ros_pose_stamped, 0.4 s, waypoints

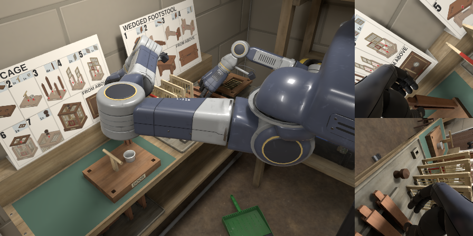R 576 -186 84, 51 -10 -86, -4 99 -14, 26, tips 15 27 124, 24 67 126, 6 67 125, -10 40 66, -22 39 60. L 644 186 219, 2 26 -97, -100 0 -2, 36, tips 15 -22 124, 21 -72 126, 4 -72 126, -13 -73 122, -27 -74 109. Base. Camera -68 610 751, 58 -54 -61, -72 -70 -5
right_pose: {position: {x: 0.5759, y: -0.1863, z: 0.0843}, orientation: {x: -0.039, y: 0.962, z: -0.063, w: 0.262}}
right_gripper: {position: 0.0257}
right_thumb: {thumb_x: 0.0149, thumb_y: 0.0267, thumb_z: 0.1244}
right_index: {index_x: 0.0240, index_y: 0.0675, index_z: 0.1258}
right_middle: {middle_x: 0.0061, middle_y: 0.0672, middle_z: 0.1254}
right_ring: {ring_x: -0.0100, ring_y: 0.0401, ring_z: 0.0661}
right_little: {little_x: -0.0217, little_y: 0.0390, little_z: 0.0601}
left_pose: {position: {x: 0.6437, y: 0.1863, z: 0.2192}, orientation: {x: -0.703, y: 0.699, z: 0.087, w: 0.098}}
left_gripper: {position: 0.0357}
left_thumb: {thumb_x: 0.0148, thumb_y: -0.0216, thumb_z: 0.1243}
left_index: {index_x: 0.0211, index_y: -0.0722, index_z: 0.1256}
left_middle: {middle_x: 0.0037, middle_y: -0.0723, middle_z: 0.1257}
left_ring: {ring_x: -0.0129, ring_y: -0.0725, ring_z: 0.1216}
left_little: {little_x: -0.0272, little_y: -0.0741, little_z: 0.1094}
base: {forward: 0.0000, left: 0.0000, turn_left: 0.000}

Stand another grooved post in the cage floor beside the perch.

right_pose: {position: {x: 0.5887, y: -0.1808, z: 0.0339}, orientation: {x: -0.043, y: 0.964, z: -0.051, w: 0.259}}
right_gripper: {position: 0.0256}
right_thumb: {thumb_x: 0.0148, thumb_y: 0.0267, thumb_z: 0.1250}
right_index: {index_x: 0.0240, index_y: 0.0677, index_z: 0.1259}
right_middle: {middle_x: 0.0061, middle_y: 0.0673, middle_z: 0.1255}
right_ring: {ring_x: -0.0100, ring_y: 0.0401, ring_z: 0.0662}
right_little: {little_x: -0.0215, little_y: 0.0390, little_z: 0.0601}
left_pose: {position: {x: 0.6431, y: 0.1865, z: 0.2193}, orientation: {x: -0.703, y: 0.699, z: 0.087, w: 0.098}}
left_gripper: {position: 0.0362}
left_thumb: {thumb_x: 0.0149, thumb_y: -0.0208, thumb_z: 0.1242}
left_index: {index_x: 0.0211, index_y: -0.0725, index_z: 0.1256}
left_middle: {middle_x: 0.0038, middle_y: -0.0724, middle_z: 0.1256}
left_ring: {ring_x: -0.0129, ring_y: -0.0726, ring_z: 0.1215}
left_little: {little_x: -0.0271, little_y: -0.0743, little_z: 0.1094}
